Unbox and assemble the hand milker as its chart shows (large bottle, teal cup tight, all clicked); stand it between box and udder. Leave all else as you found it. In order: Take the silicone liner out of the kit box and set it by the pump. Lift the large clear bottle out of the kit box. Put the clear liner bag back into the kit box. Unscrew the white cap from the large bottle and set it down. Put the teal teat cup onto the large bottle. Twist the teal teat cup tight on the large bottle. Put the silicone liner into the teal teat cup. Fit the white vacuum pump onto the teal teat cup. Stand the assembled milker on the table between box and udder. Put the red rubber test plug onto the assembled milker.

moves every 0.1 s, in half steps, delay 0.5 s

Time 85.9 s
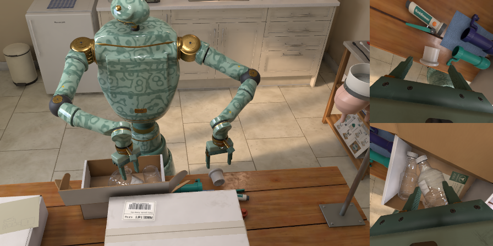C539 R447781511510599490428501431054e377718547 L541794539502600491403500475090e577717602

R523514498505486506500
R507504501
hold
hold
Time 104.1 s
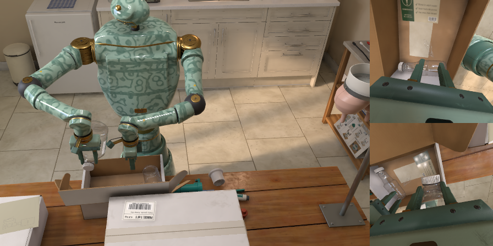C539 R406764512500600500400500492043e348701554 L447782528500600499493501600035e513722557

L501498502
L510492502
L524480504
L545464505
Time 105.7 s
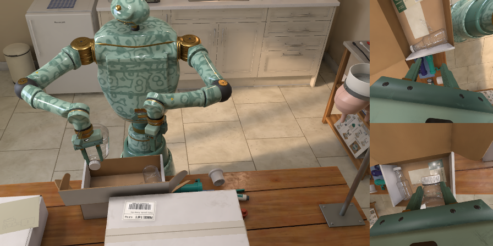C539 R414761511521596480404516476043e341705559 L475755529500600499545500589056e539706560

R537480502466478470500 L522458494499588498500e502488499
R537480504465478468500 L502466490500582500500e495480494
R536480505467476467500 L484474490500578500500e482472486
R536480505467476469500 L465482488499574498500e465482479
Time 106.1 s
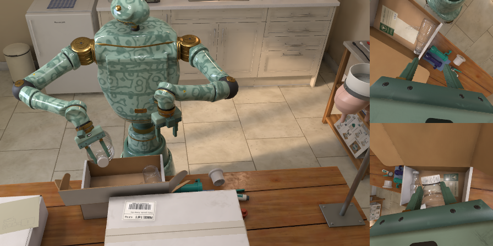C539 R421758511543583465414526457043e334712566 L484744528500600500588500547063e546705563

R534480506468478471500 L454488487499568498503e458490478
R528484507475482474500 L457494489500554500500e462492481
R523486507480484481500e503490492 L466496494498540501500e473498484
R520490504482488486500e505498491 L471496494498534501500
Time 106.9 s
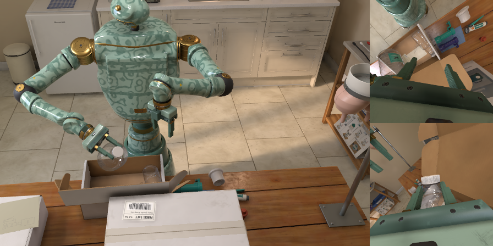C539 R437750513585532458449527418043e330721575 L480732524500600501575500434071e540699559

R527480509470480470500e580610542 L447492487500562500500e447498486
R529480510467478469500e589586528 L444494485500566500500
R528480511466478470500e589564515 L442494486498568501500
R526486512469482473500e586550508 L443494487498568501500
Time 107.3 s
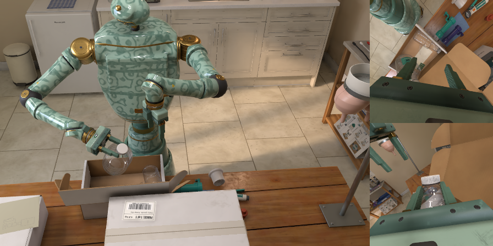C539 R441748513592516464461520410043e333730577 L473732522500600500553500415071e534699557

R520500510479486479500e576538506 L443494487498568501500
R514516507487490486500e563528507 L453494489498554501500
R506532504e547520511 L476496496500528500500
R504532503e529514510
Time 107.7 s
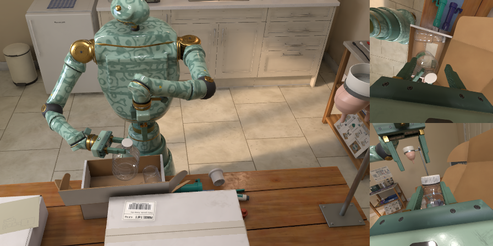C539 R447743515597488478479505402043e349753585 L461730519500600501508501400071e522699554

R504516503
hold
hold
hold
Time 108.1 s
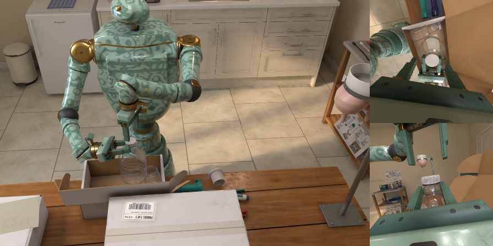C539 R451745517596472490488493401043e366762587 L450729516500600501465501406071e508701552

hold
hold
hold
hold
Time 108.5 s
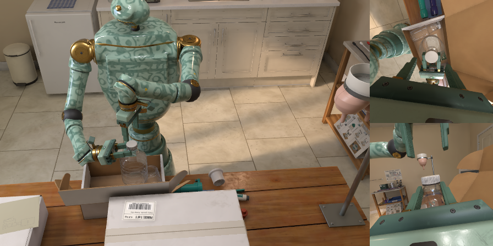C539 R451748517596472490488493401043e370763588 L451729516500600501464501407071e507701552

L501522502
L501546502
R500500500 L500554500
L498550501
L499544503
L501536502
L501520502
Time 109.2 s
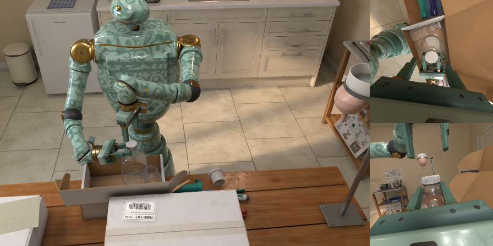C539 R451748517596473490488493401043e370763588 L451731516500600501464501407071e507703553

hold
L500500500
L500500500497500499460
L499500503500500500460
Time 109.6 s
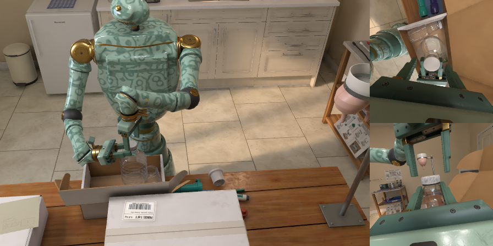C539 R451748517596473490488493401043e370763588 L450742516500600501464501407071e506713554

L501500502500500500463
hold
hold
hold
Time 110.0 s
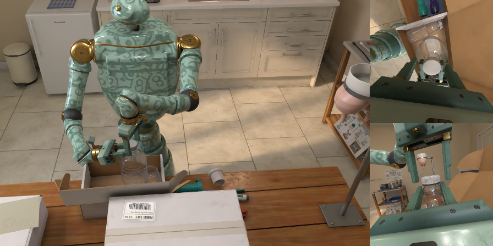C539 R451748517596473490488493401043e370763588 L451745516500600500464500407071e506715555

hold
R498498501499500498500
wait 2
R498498501500500500517
hold
R501500502
hold
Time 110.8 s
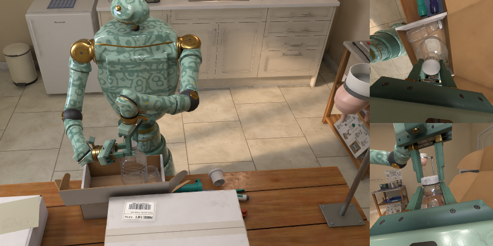C539 R451748517596473491488492401043e370763588 L451745516500600500464500407042e506716555

hold
R501502502502494508500
R503506501505488515500
R504506500504486518500 L498498501
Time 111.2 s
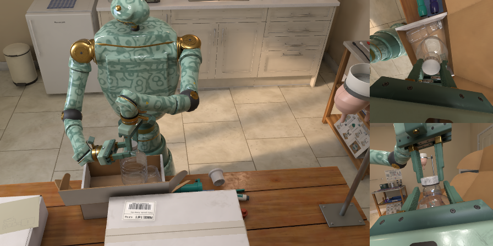C539 R451748517596473491488492401060e369763588 L451745516500600500464500407042e506716555

R505506502504484518500
R504506503505484520500
R501506502505486520500
R503506501507486519500
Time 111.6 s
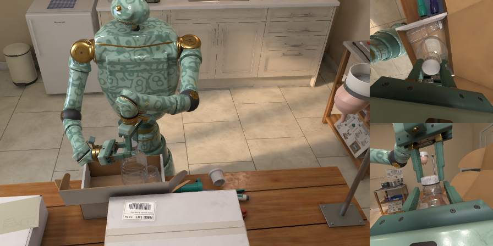C539 R451749517597476493491493401060e369763587 L451745517500600500464500407042e506716555

R504506503506486517500
R502504504503490510500
R501500502500496504500
hold
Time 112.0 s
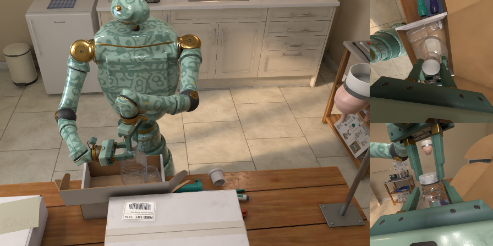C539 R452750517599488503502496400060e365758580 L450745516500600500464500407042e506716555

R500498500
hold
R501498502500500500470
R501498502
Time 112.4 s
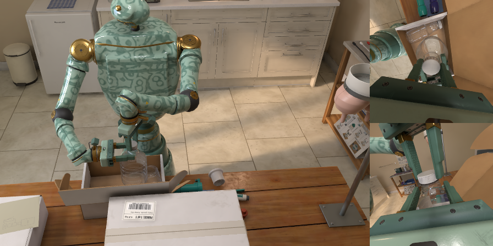C539 R453752517599499512512501401060e364753575 L450745516500600500464500407042e506716555

hold
hold
hold
hold
R499500503500504500500 L500496500500456500500
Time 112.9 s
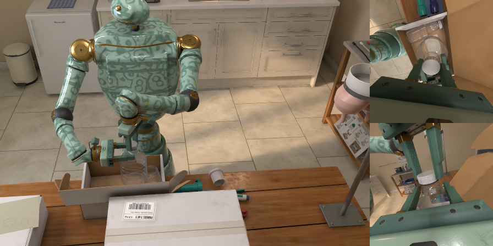C539 R453751517599500512512500401060e364753574 L450745516500600500464500407042e506716555

R501500502500506500500 L500496500500414500500e513480494
R502500499500510500500 L501494497497392499500
R502502499500512500500 L501496497497388499500
R501500502500512500500 L501496497497392499500
R499500503501508502500 L502494499497396499500
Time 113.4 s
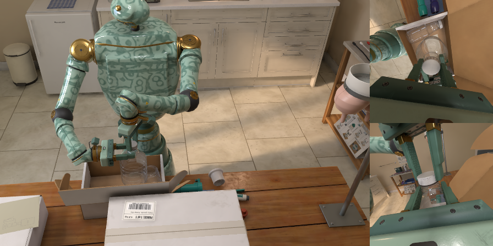C539 R453751517599500512512500401047e364753574 L450745517500600501464500407042e506716555

R499500503499506503500 L501494497497396499500
R499502503499506503500 L503496496497396499500
R500502504498506501500 L503496496499396498500
R499502503498506501500 L503496496499396498500e504472498
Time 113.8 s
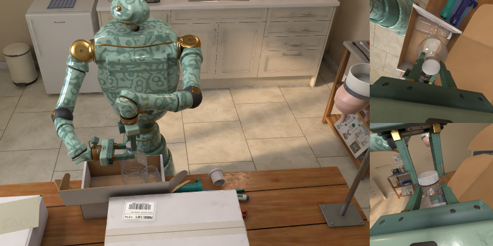C539 R453751517600499506506500400047e363754576 L450745517500600501541501409042e509710554

R497502504498506501500 L503494496499396498500
R498502505498506501500 L504494498499394498500
R498502505498506501500 L504496498501396497500
R497502504496506502500 L504494498502396499500
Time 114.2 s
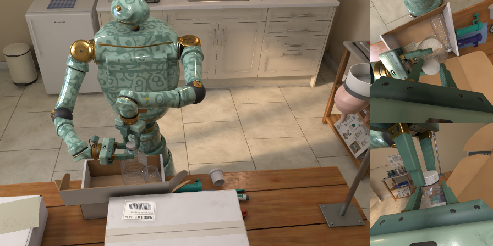C539 R453751516600499500500501400047e362755579 L450745517499600501593501463042e512704553

R496502502496508502500 L505494497502396499500
R496502502496508502500 L505494497502396499500
R495502503496506502500 L504494498501396497500
R495502503496506502500 L504494498501394497500
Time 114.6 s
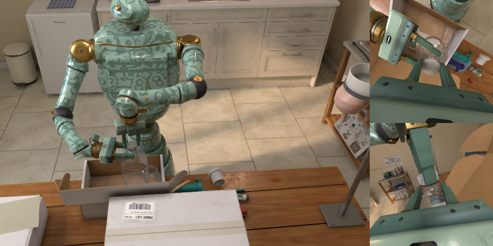C539 R453751516600499496496502400047e361756581 L450745517499600500595501530042e513698552

R496502500498508501500 L504494500502396499500
R496502500498508501500 L504494500502396499500
R496502500498508501500 L503494501502396499500
R496502500498508501500 L503494501503396501500
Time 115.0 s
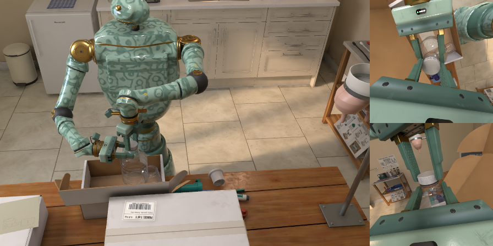C539 R453751516599499490490502401047e361757583 L450745517499600500539501592042e514691552

R496502500498508501500 L501494502503396501500
R496502500500508500500 L501494502502396499500
R496502497500508500500 L499494503500396500500
R496502497500508500500 L499494503501398502500
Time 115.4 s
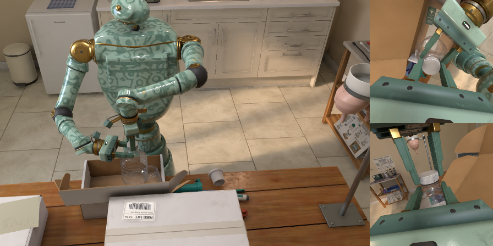C539 R453751517599500485485501401047e360758585 L450745516500600499472501596042e513684553

R497502499502508499500 L499494503501398502500e487462511
R499502498502508499500 L499494503501396502500
R498502496502508499500 L499494503499396503500e493472508
R499500498503508501500e491496504 L498492501498398501500e500488504
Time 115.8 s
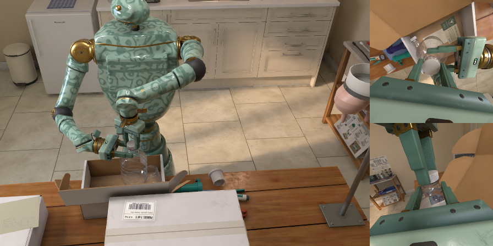C539 R453751517598500479479500402047e359759587 L450745516501600500408500540042e511678554

R499502498504510500500 L499494503498398501500e499492503
R500504500504508500500 L498496501498404501500
R500502500 L498488501498438501500
L499486503
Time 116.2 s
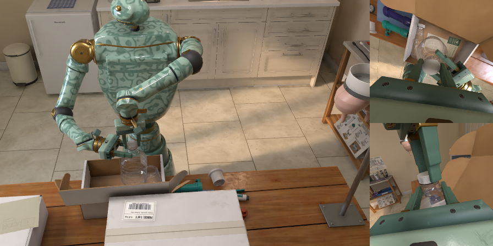C539 R453751516597499475475499403047e359760589 L451745516501600501403501474042e508671556

L501490502
L500496500
hold
hold
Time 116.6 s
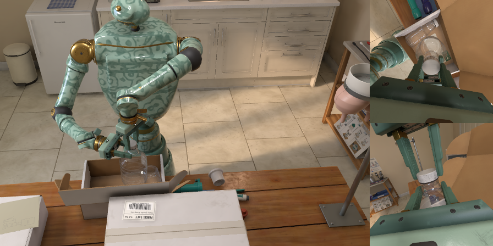C539 R453752516595499469469501405047e357760591 L451744516500600500448500415042e507668557

hold
hold
hold
R501498502
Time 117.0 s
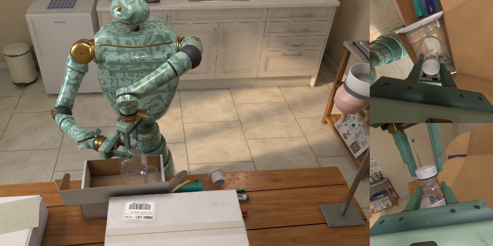C539 R453752516595500469469501405047e357760591 L450742516500600500456500410042e507666557

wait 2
L501474502
L505450502500504500500
L523452507500518500500
L545470512500536500500
L572490516500558500500
L592504520500576500500
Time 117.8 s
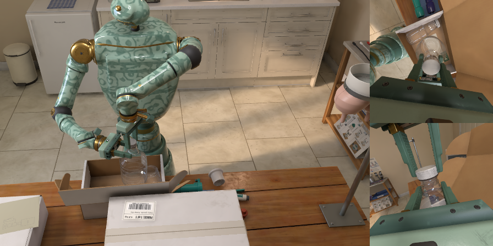C539 R453751516595500469469500405047e357760591 L450742516500600500456500410041e506666557

L600510523499584498500
L602512524501584497500
L600516523501582497500
L597520522501578497500
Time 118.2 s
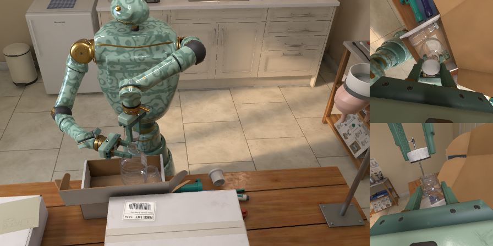C539 R452751516595500469469500405047e357760591 L455733518500600500443500418041e513662559

L595528523501570497500
L593538522501562497500
L589546519501552497500
L585552519500544500500
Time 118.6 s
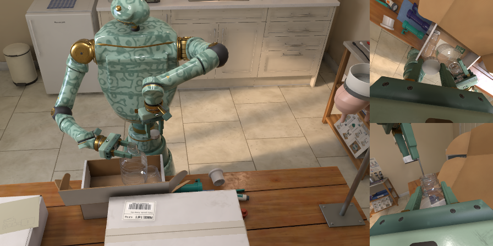C539 R453751516595500469469500405047e357760591 L476735522499600499407499464042e535667562

L583558520500538500500
L583564520499534498500
L580564519499532498500
L579564518499532498500
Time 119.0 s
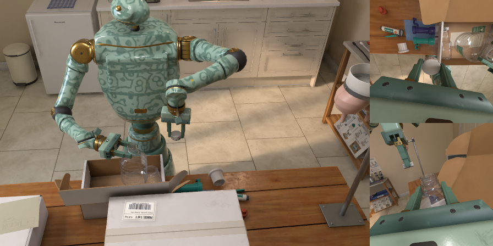C539 R453751516595500469469500405047e357760591 L497741526500600500401500517042e554677570

L579564518499532498500
L580564519499532498500
L580562519499532498500
L581562517499534498500
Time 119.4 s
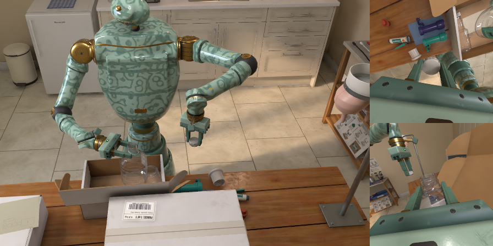C539 R453751516595500469469500405047e357760591 L513752530499600500410499543041e567688580

L579564518500534500500e518518538
L580564519500532500500
L579562518499532498500
L580562519499534498500
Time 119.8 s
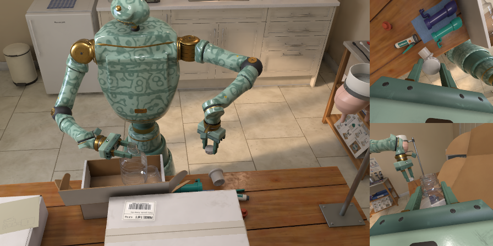C539 R453751516595500469469500405047e357760591 L532768534500600500425500566042e575697590

L580562519499534498500
L579562518499532498500
L579562518499532498500
L577562517497532499500
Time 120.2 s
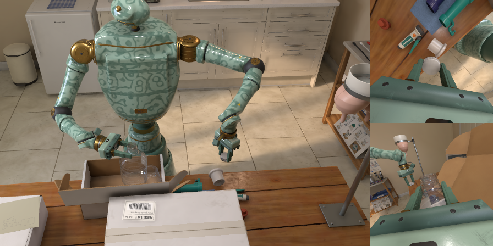C539 R453751516595500469469501405047e357760591 L550782538499600501443499582042e579702599

L568560516497528499500
L555554514499524498500
L529532506
L509510500
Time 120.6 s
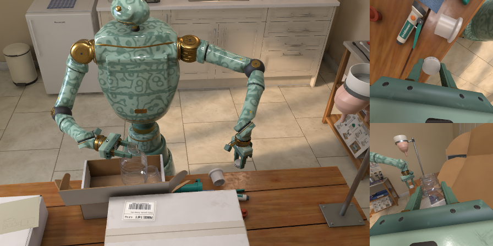C539 R453751516595500469469500405047e357760591 L565794541500600501463499593042e581706604

hold
hold
hold
hold
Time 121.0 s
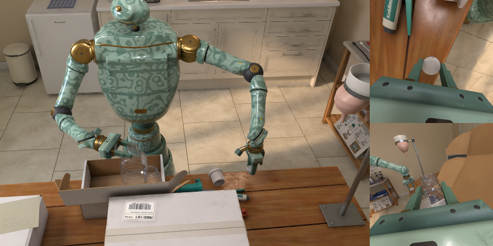C539 R453751516595500469469500405047e357760591 L582809545500600500486500599042e580712604

L497498499
L497498499
L497498499500502500500
hold
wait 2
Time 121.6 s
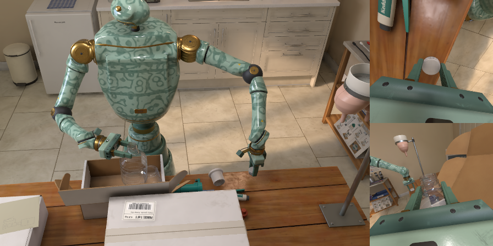C539 R453751516595500469469500405047e357760591 L583811545500600500487500599042e579713604

L508520503500502500500
L513540505500504500500
L510546502500504500500
L503540501
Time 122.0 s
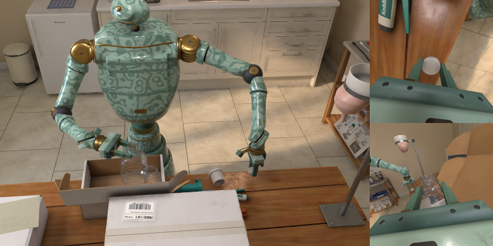C539 R453751516595500469469500405047e357760591 L583810545500600500488500599042e579712603

L501524502
L501506502499500498519
L500498500
hold
